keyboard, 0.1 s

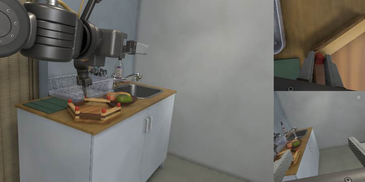R -38 23 511, 42 9 90, 91 0 -42, 110. L -287 382 1346, 15 98 15, 69 0 -72, 20. Base. Camera 1311, 2 24 97, 100 -9 0

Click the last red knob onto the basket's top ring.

L> z10
